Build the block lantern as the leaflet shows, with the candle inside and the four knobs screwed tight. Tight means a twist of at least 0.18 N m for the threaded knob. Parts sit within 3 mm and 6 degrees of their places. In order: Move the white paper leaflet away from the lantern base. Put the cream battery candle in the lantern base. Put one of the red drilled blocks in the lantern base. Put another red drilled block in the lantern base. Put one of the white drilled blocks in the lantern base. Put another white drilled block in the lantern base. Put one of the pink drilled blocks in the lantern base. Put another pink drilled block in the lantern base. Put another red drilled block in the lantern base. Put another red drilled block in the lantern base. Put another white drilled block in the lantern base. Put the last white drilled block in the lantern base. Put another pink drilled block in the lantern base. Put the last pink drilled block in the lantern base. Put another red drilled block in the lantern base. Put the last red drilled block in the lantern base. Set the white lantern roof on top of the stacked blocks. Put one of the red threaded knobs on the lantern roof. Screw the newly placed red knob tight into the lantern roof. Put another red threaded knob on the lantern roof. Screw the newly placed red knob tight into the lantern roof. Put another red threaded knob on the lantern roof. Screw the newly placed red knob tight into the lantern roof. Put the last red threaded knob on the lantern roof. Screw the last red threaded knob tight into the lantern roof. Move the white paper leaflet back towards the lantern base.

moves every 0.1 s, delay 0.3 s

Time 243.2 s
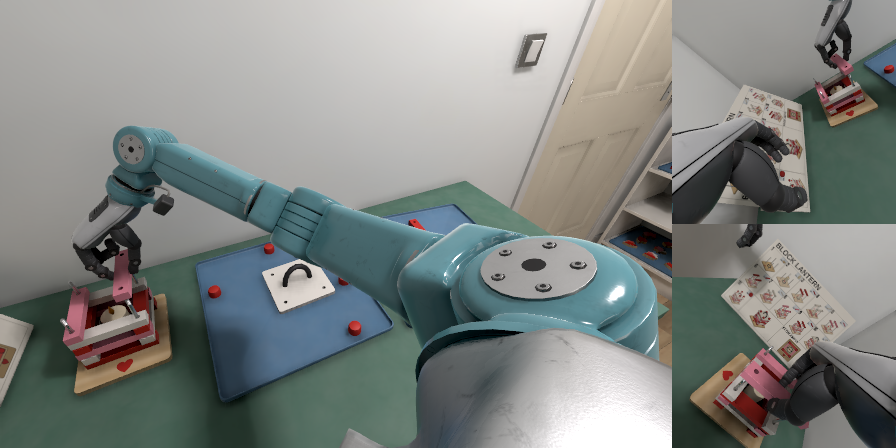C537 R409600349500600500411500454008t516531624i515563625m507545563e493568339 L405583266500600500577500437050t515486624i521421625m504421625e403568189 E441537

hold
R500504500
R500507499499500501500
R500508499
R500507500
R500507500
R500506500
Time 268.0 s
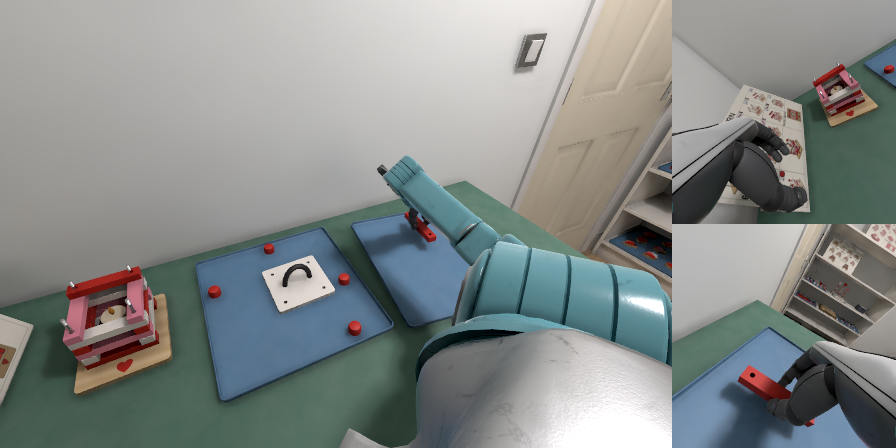C537 R553626419492598520593500536007t515531624i516562625m507544563e565586335 L405583266500600500577500437050t515486624i521421625m504421625e403568189 E441537

R453496474499483500500e500505495
R453496474500484500500e497505497
R453496474500484500500e496504499
R453496474499483500500
R453495475499483501500
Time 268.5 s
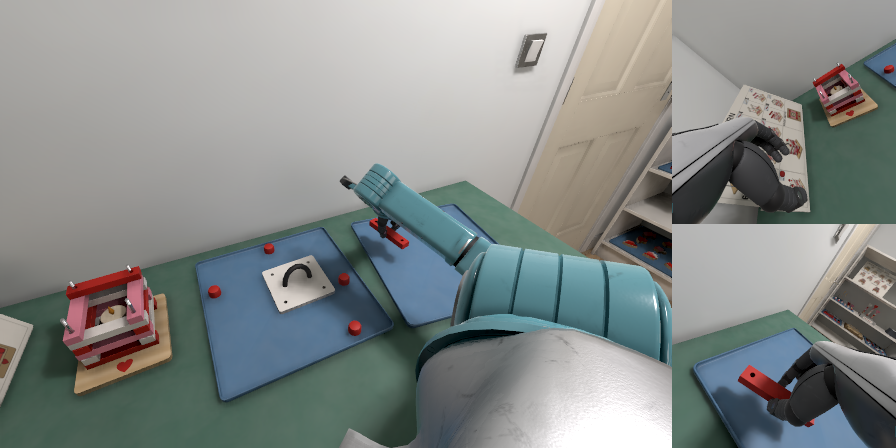C537 R533623407488598518581499559008t515531624i516562625m507545563e567589330 L405583266500600499577500437050t515486624i521421625m504421625e403568189 E441537

R454495475499483501500
R454494474499484500500
R454493474500484500500e485501508
R454492475500484501500e483500509
R455492475499483501500
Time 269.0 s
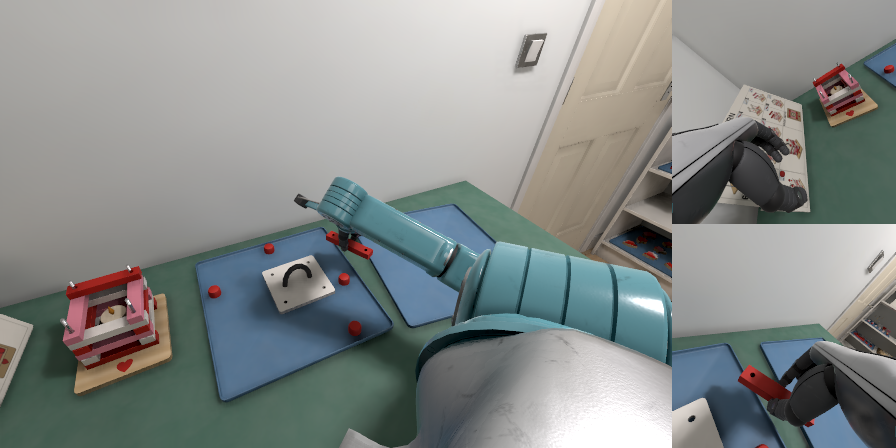C537 R506620391483598513557499582008t515531624i516562625m507545563e563591331 L405583266500600499577500437050t515486624i521421625m504421625e403568189 E441537

R454491475499483500500
R454491474500484500500
R454490475500484501500
R455489475499484501500
R455488475499484500500
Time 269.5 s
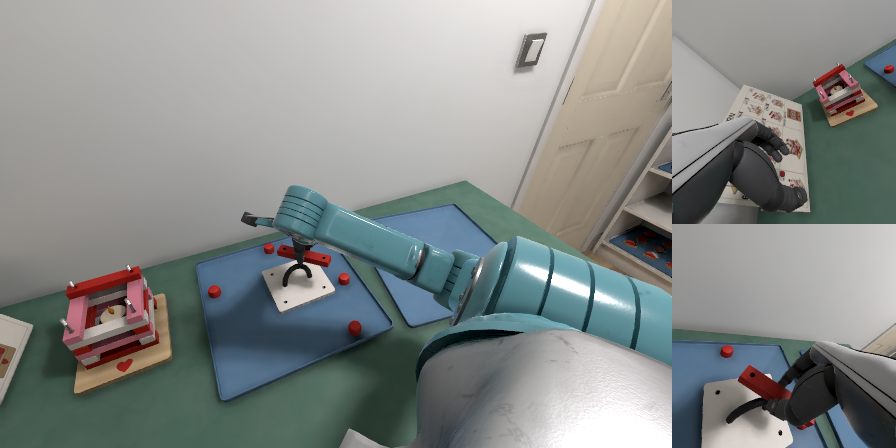C537 R481615377481598507530499595008t515531624i516562625m507545563e552592335 L406583266500600500577500437050t515486624i521421625m504421625e403568189 E441537

R455488475500484500500
R455488475500484501500e467498503
R455487475500484501500
R455487476499484500500
R455487475499484500500
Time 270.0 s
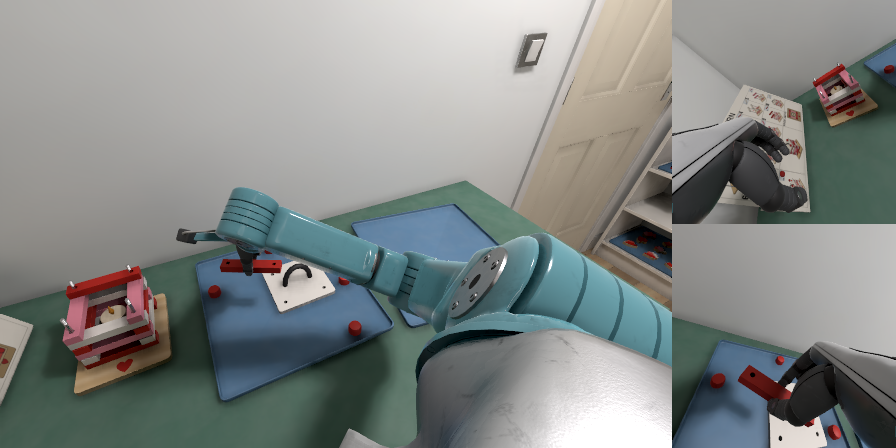C537 R460610364480598502504499600008t515531624i516562625m507545563e535594336 L406583266500600499577500437050t515486624i521421625m504421625e403568189 E441537

R455487475500484501500
R455487476500484501500
R455487476500484501500
R457490476500487500500
R460493477500490500500
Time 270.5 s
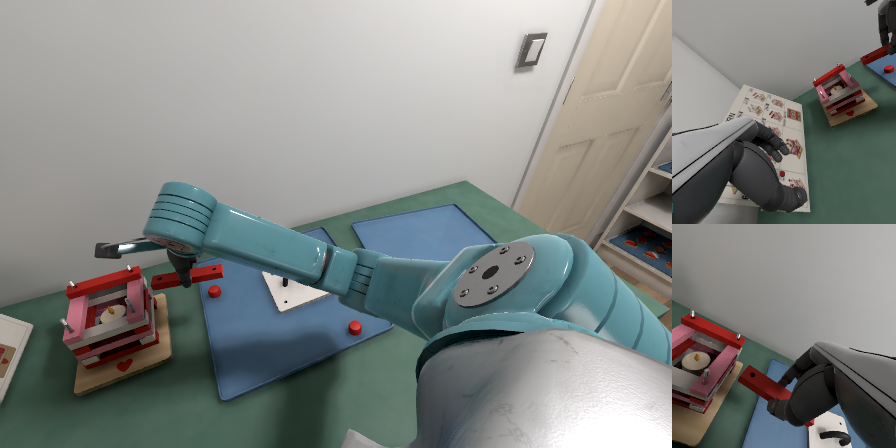C537 R433603349481598495472500596008t515531624i516562625m507545563e515592335 L406583266500600500577500437050t515486624i521421625m504421625e403568189 E441537

R464497479500493501500
R467500481500496501500e476492489
R472503485
R478503488t503515496i501486496
R488502493
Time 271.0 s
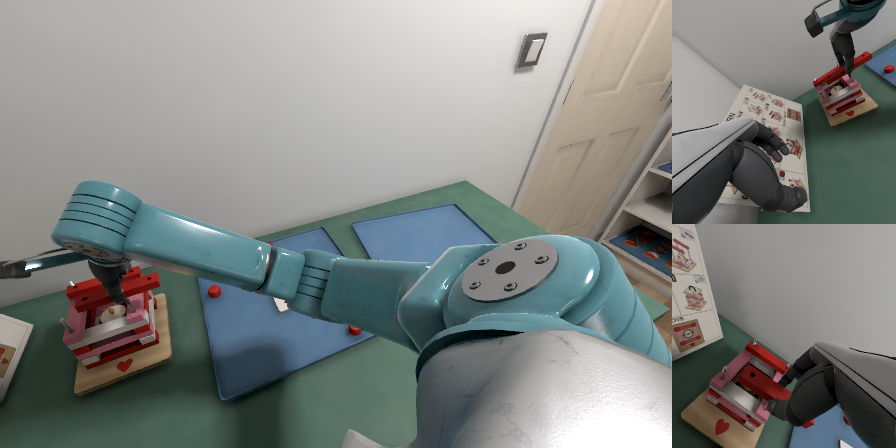C537 R412599337482598491454500589008t515531624i516562625m507545563e497587330 L406583266500600500577500437050t515486624i521421625m504421625e403568189 E441537

R496500498
hold
R500500500
hold
hold
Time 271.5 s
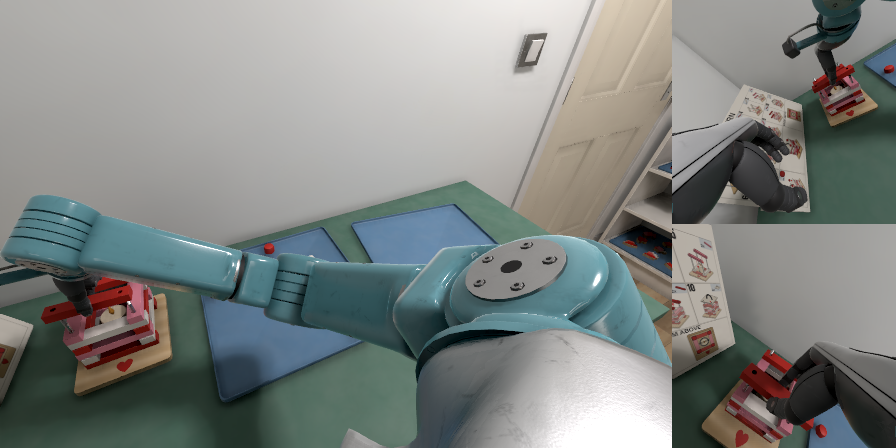C537 R404600333482598491454500589007t517531624i515563626m507545563e490585325 L406583266500600500577500437050t515486624i521421625m504421625e403568189 E441537

hold
R500503501502496501500t500514496i503484495
R500506502503493501500
R500507502502495501500
R500506501501498500500
R500506500
R500507500
